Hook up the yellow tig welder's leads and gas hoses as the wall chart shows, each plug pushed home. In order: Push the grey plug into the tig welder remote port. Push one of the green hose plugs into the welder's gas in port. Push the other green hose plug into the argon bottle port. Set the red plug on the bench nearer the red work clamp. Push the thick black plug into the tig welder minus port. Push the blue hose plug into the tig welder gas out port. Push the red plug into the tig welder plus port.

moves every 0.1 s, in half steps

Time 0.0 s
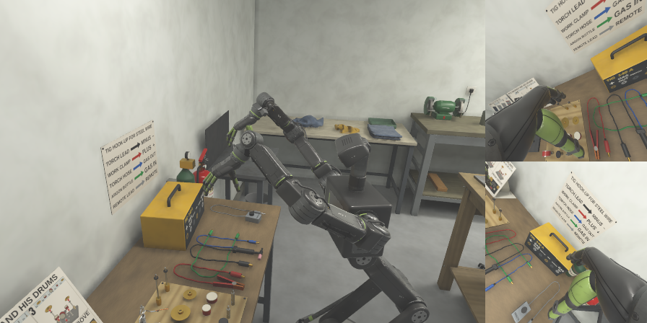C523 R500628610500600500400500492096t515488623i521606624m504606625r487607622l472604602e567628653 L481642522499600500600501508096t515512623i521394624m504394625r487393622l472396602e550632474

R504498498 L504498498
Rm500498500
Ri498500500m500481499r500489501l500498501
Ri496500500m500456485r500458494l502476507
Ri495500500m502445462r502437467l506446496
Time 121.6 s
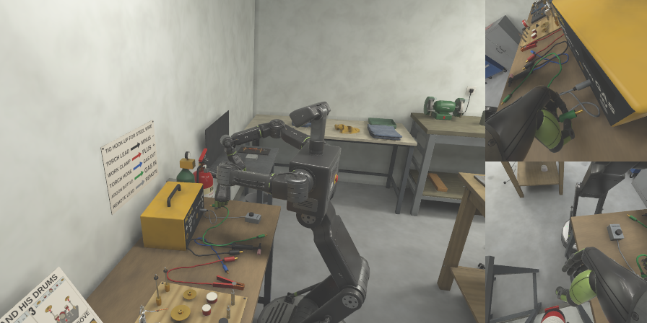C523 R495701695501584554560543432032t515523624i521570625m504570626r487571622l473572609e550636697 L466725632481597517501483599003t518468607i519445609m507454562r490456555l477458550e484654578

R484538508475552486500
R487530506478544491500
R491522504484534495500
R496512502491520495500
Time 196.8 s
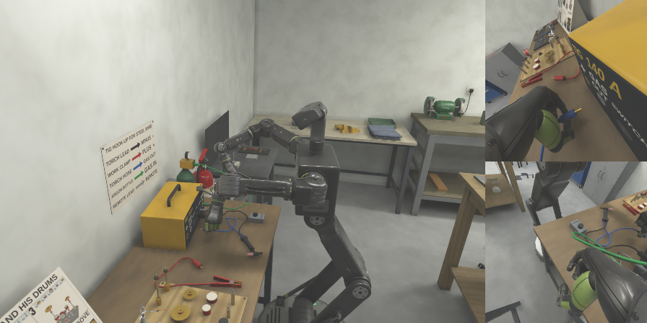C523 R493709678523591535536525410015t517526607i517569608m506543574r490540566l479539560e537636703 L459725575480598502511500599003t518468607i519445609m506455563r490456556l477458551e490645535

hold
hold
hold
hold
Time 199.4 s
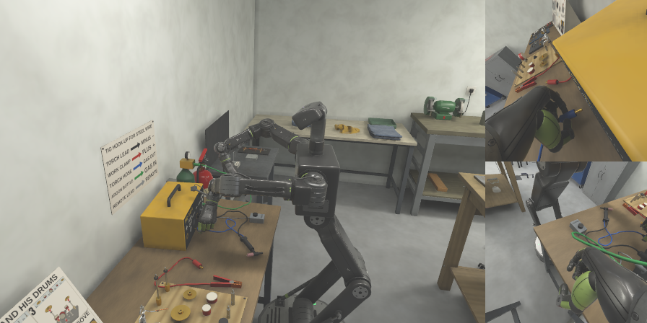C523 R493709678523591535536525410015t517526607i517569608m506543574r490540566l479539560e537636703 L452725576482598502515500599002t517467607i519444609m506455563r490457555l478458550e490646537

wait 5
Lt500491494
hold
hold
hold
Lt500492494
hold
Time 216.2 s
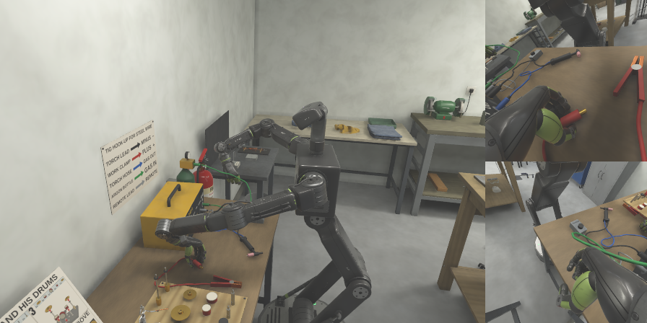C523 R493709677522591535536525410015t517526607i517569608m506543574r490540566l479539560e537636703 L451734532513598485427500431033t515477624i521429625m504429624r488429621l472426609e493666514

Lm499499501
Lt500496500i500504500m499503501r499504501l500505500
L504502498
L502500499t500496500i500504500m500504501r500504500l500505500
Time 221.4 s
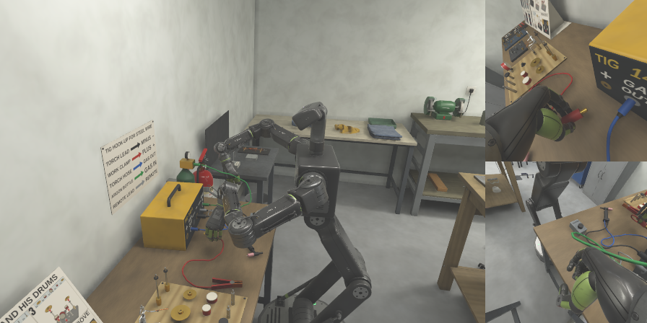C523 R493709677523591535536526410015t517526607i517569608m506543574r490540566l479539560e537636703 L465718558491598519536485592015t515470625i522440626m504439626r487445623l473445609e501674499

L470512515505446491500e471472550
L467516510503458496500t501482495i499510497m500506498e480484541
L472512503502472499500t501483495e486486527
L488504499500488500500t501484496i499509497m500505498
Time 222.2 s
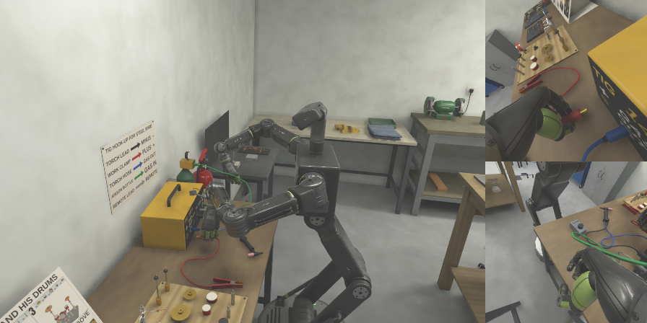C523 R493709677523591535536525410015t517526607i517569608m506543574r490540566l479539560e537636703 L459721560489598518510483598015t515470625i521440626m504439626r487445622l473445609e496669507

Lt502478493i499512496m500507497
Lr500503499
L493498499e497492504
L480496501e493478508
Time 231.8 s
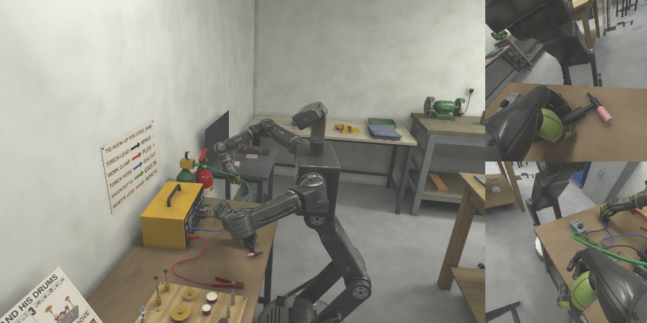C523 R493709677523591535536525410015t517526607i517569608m506543574r490540566l479539560e537636703 L507734563509598481410500457021t515472624i521436625m504436625r487436622l473432609e499664497

Lt500496500i500505500m500505500r500505500l500505500
Lt500501500i500499500m500505500r500505500l500506500
Lt500496499i500502499m500501499r500505500l500501500
Lt500489497i500504499m501501499l500501500
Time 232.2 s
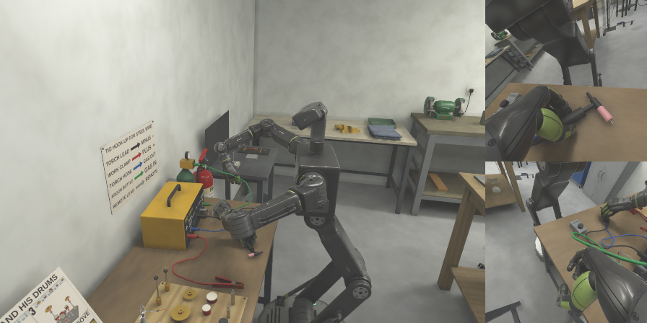C523 R493709677523591535536525410015t517526607i517569608m506543574r490540566l479539560e537636703 L507734563509598481410500457019t515473625i521438625m504440626r487442622l472437610e499664497

Lt501483495i499507498l500501500
Lt501483495i499507498m500503499r501503499
Li499508498
Lt500485496l501502499
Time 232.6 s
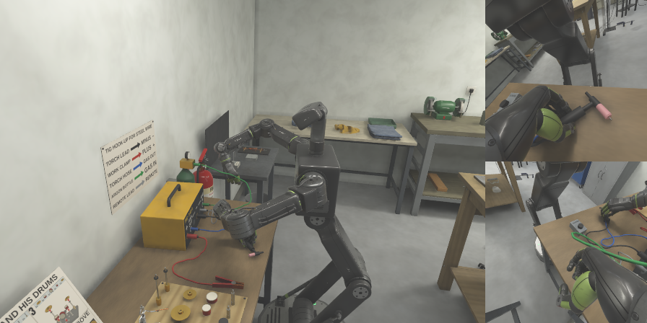C523 R493709677523591535536525410015t517526607i517569608m506543574r490540566l479539560e536636703 L507734563509598481410500457017t516471624i521438625m504440625r488442622l472437610e499664497

Ll501502499
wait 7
Lt499485496l501500500
hold
hold
L503498501
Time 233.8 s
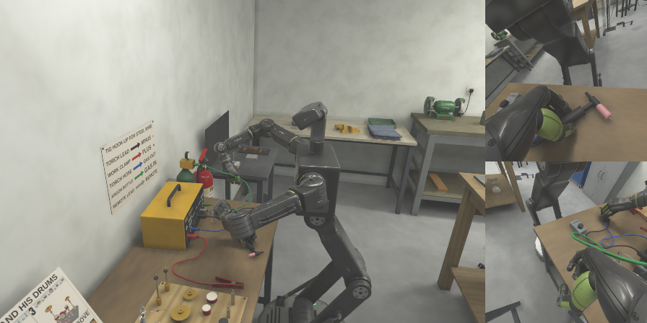C523 R493709677523591535536525410015t517526607i517569608m506543574r490540566l479539560e537636703 L507734563509598481410500457017t516471624i520438626m504440625r488442622l473437609e499664497

hold
hold
hold
L500498496500492500500
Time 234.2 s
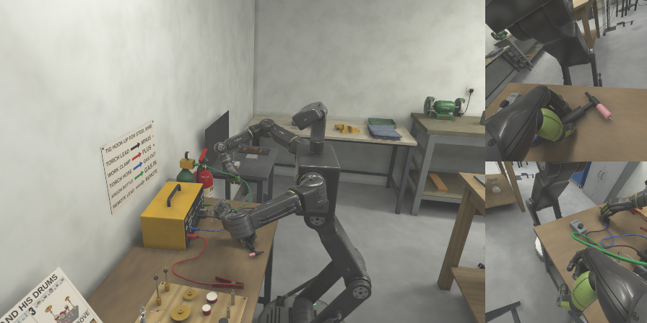C523 R493709677523591535536525410015t517526607i517569608m506543574r490540566l479539560e536636703 L507734563509598481410500457017t516471624i520438626m504440625r488442622l473437609e499664497

L496498491500482500500
L494498487500474500500t498485496i500509497l499500500
L495498485500468500500
L494496483500464500500
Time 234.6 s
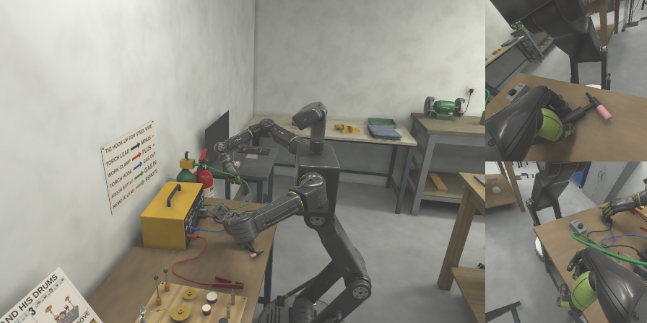C523 R493709677523591535536525410015t517526607i517569608m506543574r490540566l479539560e537636703 L506733561513598483421500439017t515471625i521439625m504440625r488442622l472437609e502664492

L494496483500464500500
L494496483500464500500
L492496484500462500500e524490463
L492498484501462502500
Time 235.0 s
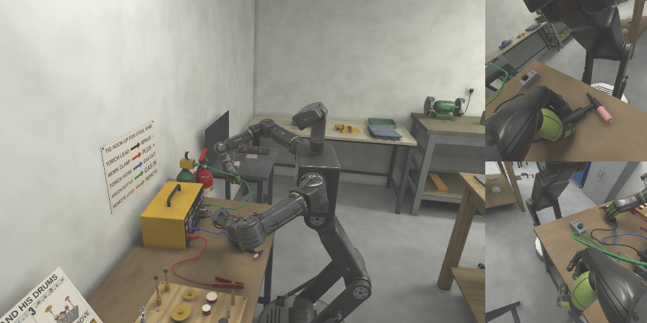C523 R493709677523591535536525410015t517526607i517569608m506543574r490540566l479539560e537637703 L504733558517598487440500420017t514471625i521439625m504440625r488442622l472436609e507663483

L494498483501464502500
L494498483500464500500
L492498484500462500500
L494498483500462500500i500507498r500504498l500502500
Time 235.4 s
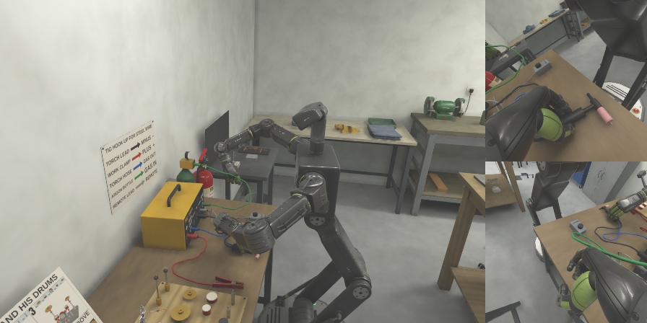C523 R493709677523591535536525410015t517526607i517569608m506543574r490540566l479539560e537637703 L502733555519598493464500407017t514472625i521440625m504440625r488441622l472436609e514662476

L494498483500462500500
L495500485500464500500
L494500487500468500500
L496500488500472500500
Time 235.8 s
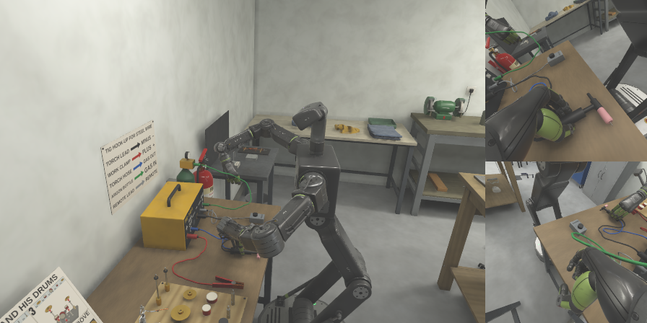C523 R493709677523591535536526410015t517526607i517569608m506543574r490540566l479539560e536637703 L501734552521598498488500401017t514472625i521440625m504440625r487441622l472436610e520661469

L497500490500478500500t501484495i500506498m501502499e517490485
hold
L499498498500496500500
hold
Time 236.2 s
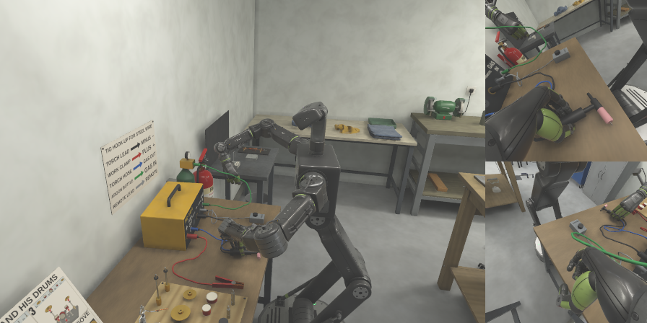C523 R493709677523591535536526410015t517526607i517569608m506543574r490540566l479539560e536636703 L500734551521598499495500400017t514472625i522440625m504440625r487442622l472436610e523660468

hold
Lt501488497i499505498r500502499
Lt500496499i500502499m500501500r500501500l500501500
Lt500501500i500499500m500499500r500499500l500499500
Lt500503500i500497500m500496500r500497500l500496500
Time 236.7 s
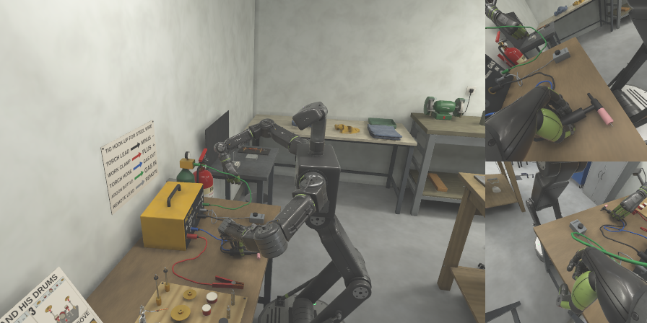C523 R493709677523591535536526410015t517526607i517569608m506543574r490540566l479539560e536636703 L500734551521598499495500400019t514474625i522440625m504440625r487441622l473436610e523660468

Lt500504500i500494501m500494500r500495500
Lt501513499i500485500m500485500r500485500l499489500
Lt501512499m500487500r501487499l499490500
Lt502510499r501488499l499489499
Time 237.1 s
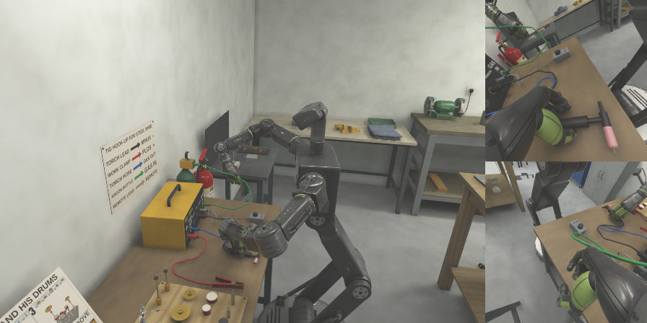C523 R493709677523591535536526410015t517526607i517569608m506543574r490540566l479539560e536636703 L500734551521598499496500400044t514485624i522427625m504426625r487428622l472424610e523660468

Lt502505499l500490498
Lt501500500l501492498
Lt500497500l501498500
Lt500494501l500504501
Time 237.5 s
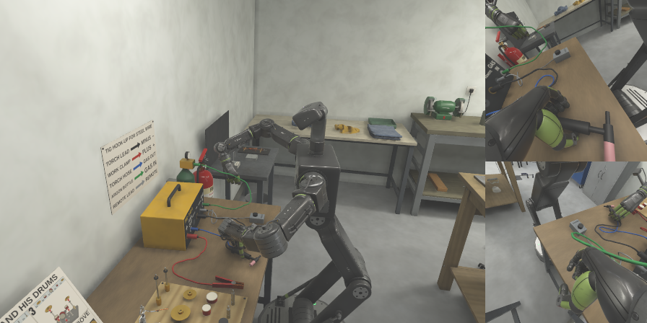C523 R493709677523591535536526410015t517526607i517569608m506543574r490540566l479539560e536636703 L500734551521598499496500400050t515489624i522424625m504423625r488422621l473415608e523660468

Lt500491500i499503500m500502500r500507500l499512501
Lt501484498i499507499m500504499r500501500
L502496499t501480497i499510499m500506499r500502500l500501500
L502476499t501486498i500507499r500502500l501502500
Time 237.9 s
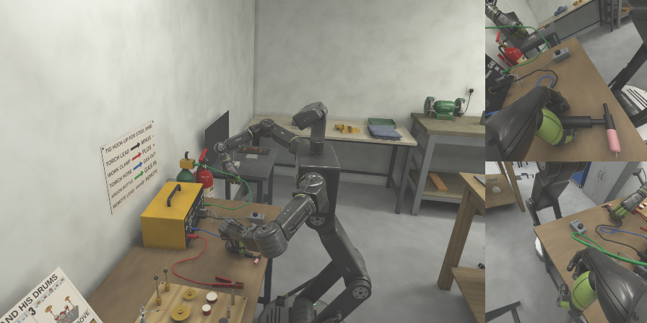C523 R493709677523591535536526410015t517526607i517569608m506543574r490540566l479539560e536636703 L500733551521598499496500400033t516477623i521430624m504427624r488423621l472423609e523660468

L502452499t500494500i500503500m500504500r500501500l501501500
L503434496t500499500m500503500r500501500l500501500
L502428490t499513502i500490501m500494501l500497500
L498424479m500492501r500498500l500496500
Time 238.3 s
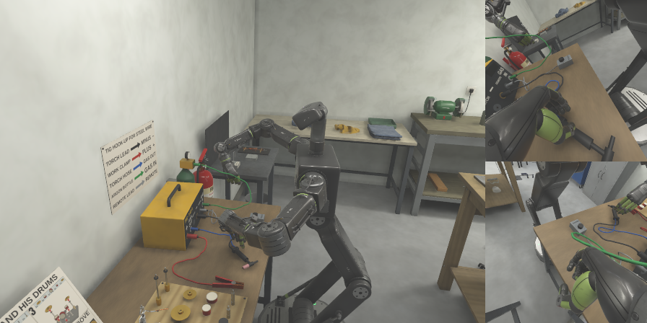C523 R493709677523591535536525410015t517526607i517569608m506543574r490540566l479539560e536636703 L500721550521598499496500400028t516473623i521431625m504430625r488424622l473423609e526656465

L497422470
L498432470
L498450474
L499472485
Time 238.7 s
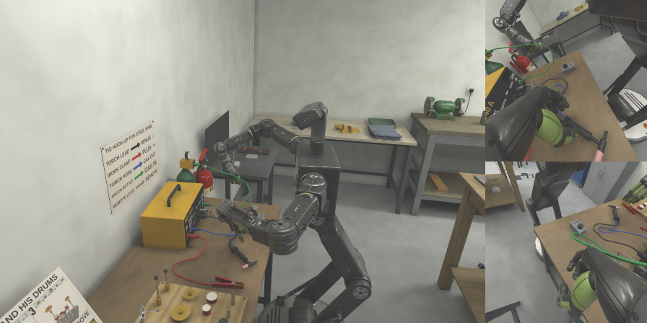C523 R493709677523591535536526410015t517526607i517569608m506543574r490540566l479539560e536636703 L500707544521598500496500400045t515483624i521424625m504423625r488422622l473420609e531652461

hold
hold
hold
hold
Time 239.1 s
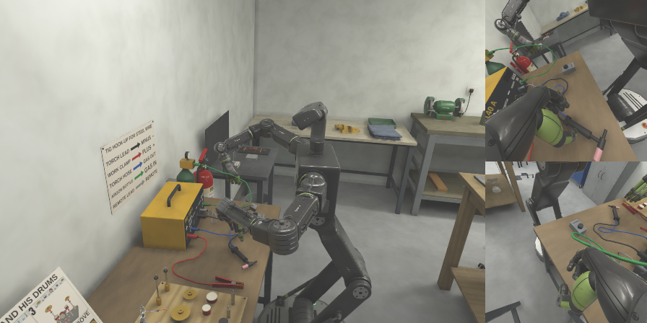C523 R493709677523591535536525410015t517526607i517569608m506543574r490540566l479539560e536636703 L499706543521598499496500400045t515483624i521424625m504423625r488422622l473420609e532652461

hold
L501508502500516500500t500496500i500501500m500501500r500503500l500503500e480498510
L502518504500534500500t501488498i500505499m500503499e461502524
L500526504500548500500t500495499i500502500m500501499e449504532
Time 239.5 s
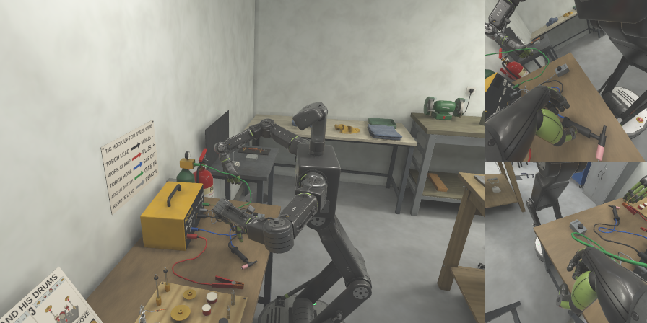C523 R493709677523591535536526410015t517526607i517569608m506543574r490540566l479539560e536637703 L499709544521598496479500402036t515476624i521426625m504425625r488425622l473423609e528652463

L500532504500556500500t501489498i500506499m500504499e445514538
L501536506500562500500t500506501i500499501m500501501e442516544
L501538506501564502500
L502536504501562502500
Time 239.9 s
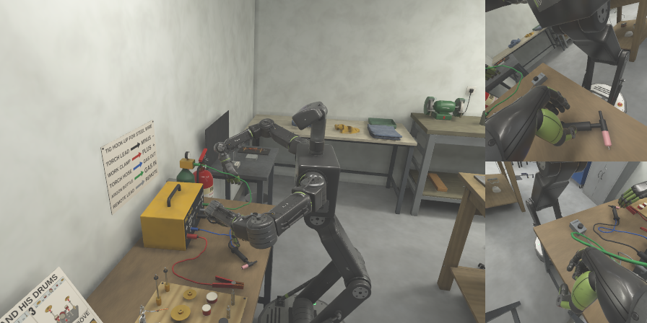C523 R493709677523591535536526410015t517526607i517569608m506543574r490540566l479539560e536636703 L499717544516598488438500421038t515479624i521426625m504426625r488425622l473423609e516655473

L502536504500558500500
L502538504498546501500
L503540501498532501500
L502538499500516500500e486512518
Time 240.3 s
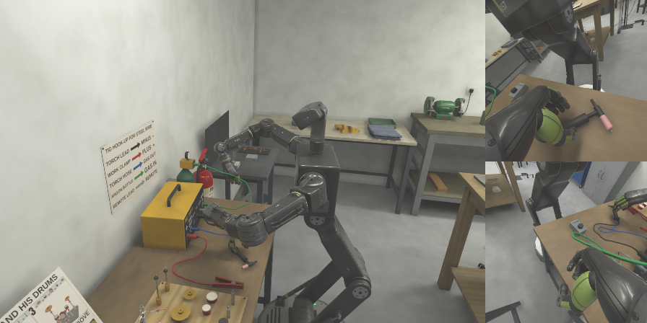C523 R493709677523591535536525410015t517526607i517569608m506543574r490540566l479539560e536636703 L498726545512598482417500444040t515481624i521426625m504426626r488425622l473423609e508659481

L502538499
L502536499
L504532498
L502520499
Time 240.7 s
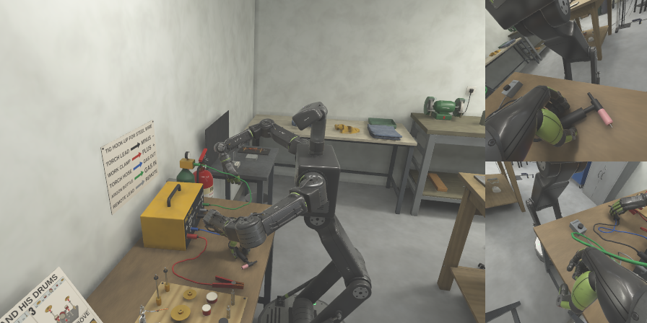C523 R493709677523591535536526410015t517526607i517569608m506543574r490540566l479539560e537636703 L498733545512598483417500444040t515481624i521426625m504426626r488425622l473423609e507662483

hold
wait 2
Lt500495500i500505500m500505500r500505500l499505500
hold
Li500506500m500506500r500505500l500505500
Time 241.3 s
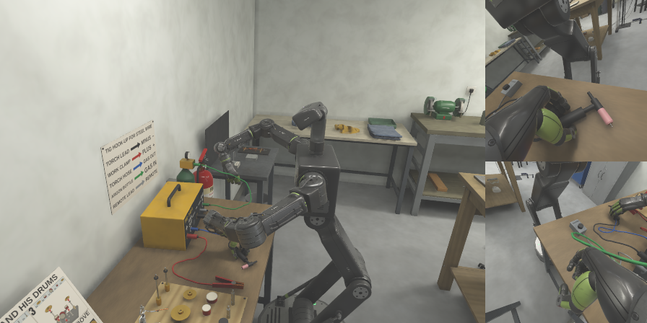C523 R493709677523591535536525410015t517526607i517569608m506543574r490540566l479539560e537636703 L498734545512598483417500444033t515477624i521430626m504430626r488429622l472427609e507663483

Lt500496500i500506500m500506500r500505500l500505500
Lt500496500i500506500m500506500r500505500l500505500
Li500506500m500506500r500505500l500505500
Lt499496500i500506500m500506500r500505500l500505500
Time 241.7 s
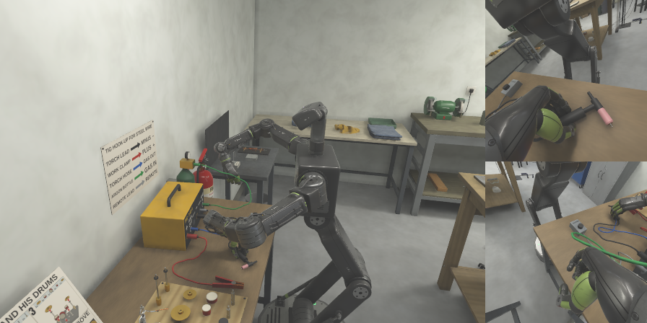C523 R493709677523591535536525410015t517526607i517569608m506543574r490540566l479539560e536636703 L498734545512598483417500444021t516473624i521437626m504437626r488435622l472433609e507663483

Lt499496500i500506500m500506500r500505500l500505500
Lt499500500i500502500m500503500r500505500l500505500
Lt500494499i500503499m500501499r500507500l501500500
Lt501488497i500505498m500501498l501500500
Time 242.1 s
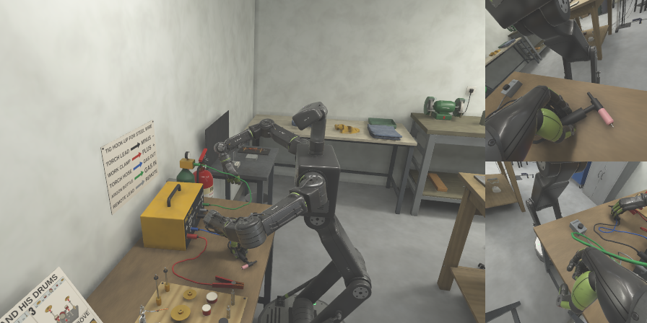C523 R493709677523591535536525410015t517526607i517569608m506543574r490540566l479539560e536636703 L498734545512598483417500444019t515474625i521440626m504440626r488441622l472437609e507663483

Lt502483495i500507497m500502498r500503499
Lr500503499l500501500
Lt501484496i500508498m500504499
Lt500485496i500509497m500505499r500503499
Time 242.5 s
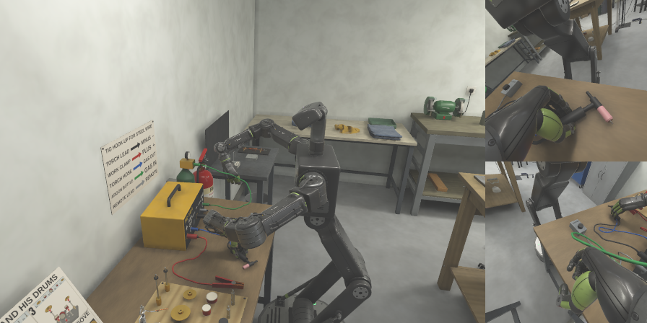C523 R493709677523591535536525410015t517526607i517569608m506543574r490540566l479539560e536636703 L498734545512598483417500444017t516471624i521439626m504440625r488442622l473437609e507663483

hold
Li499509497r500504499l500501500
hold
hold
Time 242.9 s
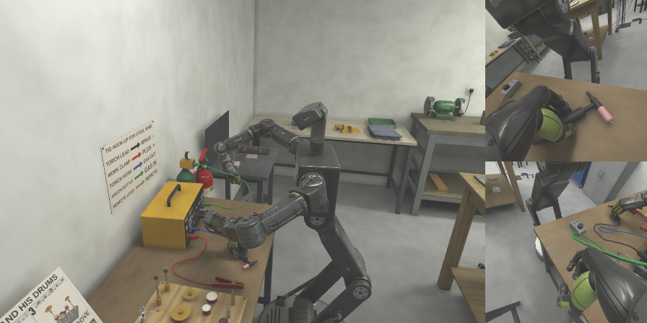C523 R493709677523591535536525410015t517526607i517569608m506543574r490540566l479539560e536636703 L498734545512598483417500444016t516472624i521440625m504441626r487442622l473437609e507663483

hold
hold
hold
L510498511500494500500
L520496523500486500500
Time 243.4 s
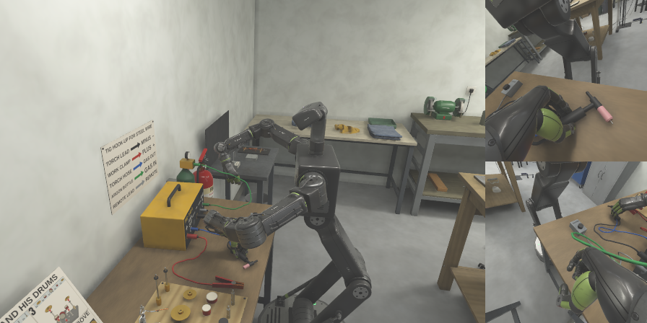C523 R493709677523591535536525410015t517526607i517569608m506543574r490540566l479539560e536636703 L499734546512598483418500443016t516472624i521440626m504441626r487443622l473437609e507663483

L527496531500482500500
L527496531500480500500
L527496531501480502500
L525498528501480502500t499485496m500503499r501504498l500501500e503498496
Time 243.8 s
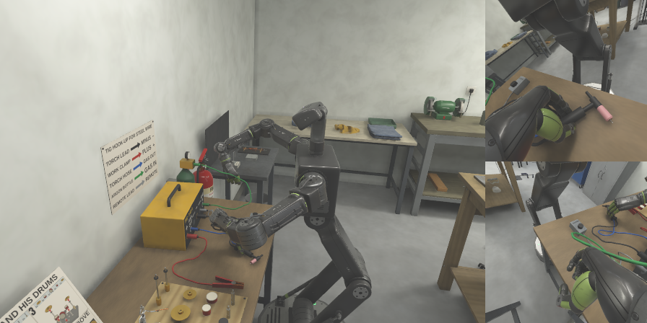C523 R493709677523591535536525410015t517526607i517569608m506543574r490540566l479539560e536636703 L504733552514598485427500432016t516472624i521440626m504441626r487443622l473438609e508664482

L524498526500482500500e500498500
L521498525500484500500e497498504
L521500525500486500500e499506503
L520500522502488499500e502508499
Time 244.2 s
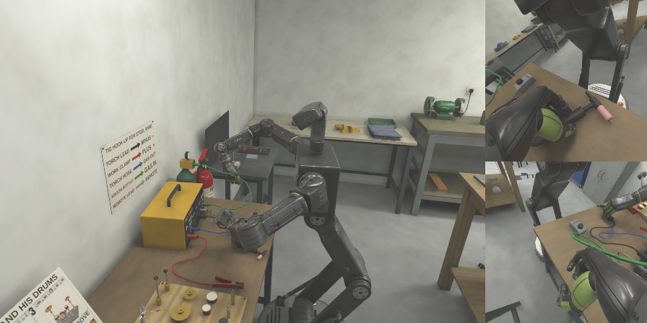C523 R493709677523591535536525410015t517526607i517569608m506543574r490540566l479539560e536636703 L509734558516598486436499423016t516472624i521440626m504441626r488443622l473438609e508664482

L512498512502492499500e500502500
hold
L502498499t498485496r500502499l500501500
hold
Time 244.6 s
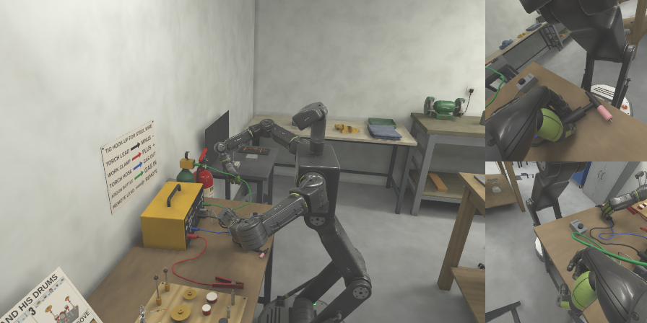C523 R493709677523591535536525410015t517526607i517569608m506543574r490540566l479539560e536637703 L510734560517598487439500421016t516472624i521440626m504441626r488443622l473439609e508664482

Lt498488497i500507498m500502499
Lt499496499i500502499m500501499r500501500
Lt500501500i500499500m500499500r500499500l500498500
Lt500503500i500497500m500497500r500497500l500496500
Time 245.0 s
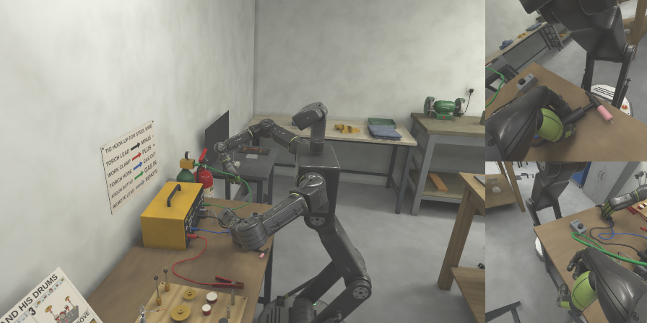C523 R493709677523591535536525410015t517526607i517569608m506543574r490540566l479539560e536637703 L510734560517598487438500421018t516473625i521439626m504440625r487443622l473439609e508664482

Lt500505500i500495500m500495500r500495500l500494500
Lt500516500i500482500m500484500r500480500l499484500
Lt499513500m500483500l499484500
Lt499507500l500487499
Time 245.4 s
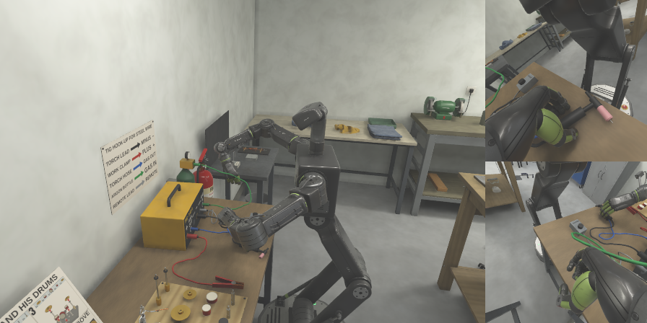C523 R493709677523591535536525410015t517526607i517569608m506543574r490540566l479539560e536637703 L510734560517598487438500421045t516486625i521424626m504426626r487426622l472424610e508664482

Lm500494500r500494500
Ll501498500
hold
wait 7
L502496499
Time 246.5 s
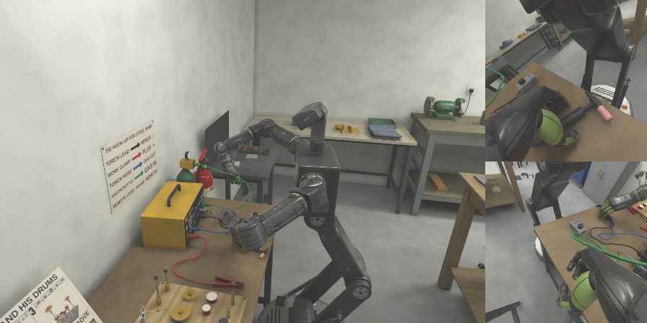C523 R493709677523591535536525410015t517526607i517569608m506543574r490540566l479539560e536637703 L510734560517598487438500421051t515486625i521420626m504421625r487420622l473418609e508664482

L502478499
L502458499
L501444497500498500500
L501438493500492500500
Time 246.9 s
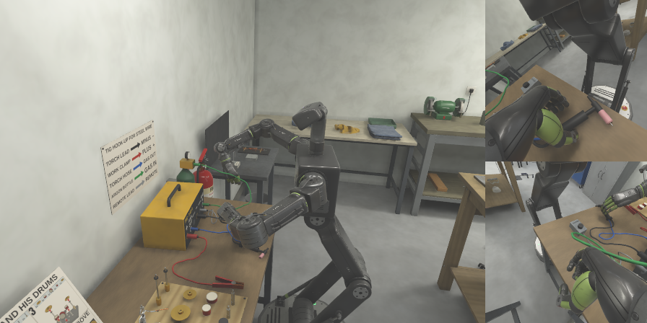C523 R493709677523591535536525410015t517526607i517569608m506543574r490540566l479539560e536637703 L510726560517598487439500421051t515486625i521420626m504421625r487420622l473418609e509661481

L499432485500480500500
L497428472498468501500
L497426466500460500500e552462447
L498428463500458500500
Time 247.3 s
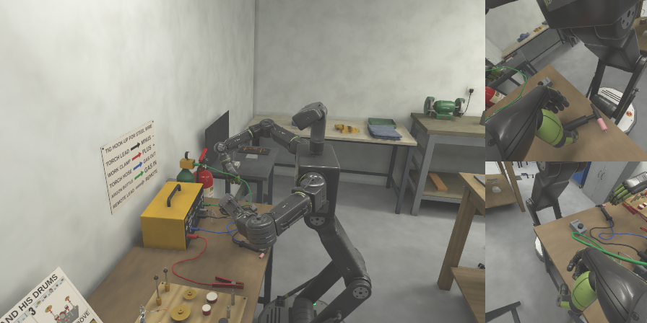C523 R493709677523591535536525410015t517526607i517569608m506543574r490540566l479539560e536636703 L509711555518598491457500410051t515486625i521420626m504421625r487420622l473418609e517654471

L497438468500462500500
L498452474499470498500
L500474487499484498500
hold
